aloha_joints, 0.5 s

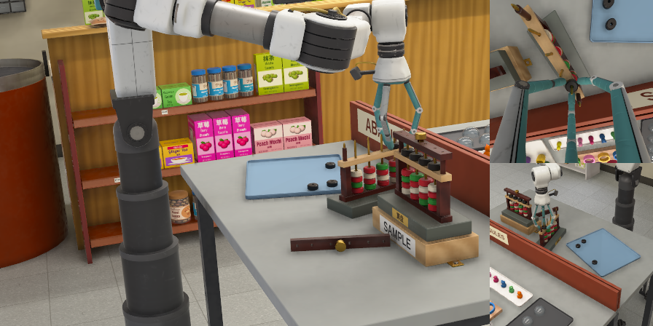R joints 72 34 -81 100 75 -92 17, 587 -111 985, 0 0 -100, 67 74 0, 27, tips 0 -19 198, 17 10 200, -18 11 199. Torso joints 486. Base. Camera -76 -1769 1468, 18 95 -28, 98 -20 -8
[1.265, 0.585, -1.417, 1.745, 1.309, -1.600, 0.299, 0.16, 0.000, -0.019, 0.198, 0.017, 0.010, 0.200, -0.018, 0.011, 0.199, 0.486, 0.000, 0.000, 0.000]

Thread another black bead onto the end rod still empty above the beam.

[1.349, 0.580, -1.378, 1.815, 1.399, -1.686, 0.370, 0.25, 0.000, -0.027, 0.199, 0.025, 0.014, 0.200, -0.025, 0.015, 0.199, 0.485, 0.000, 0.000, 0.000]
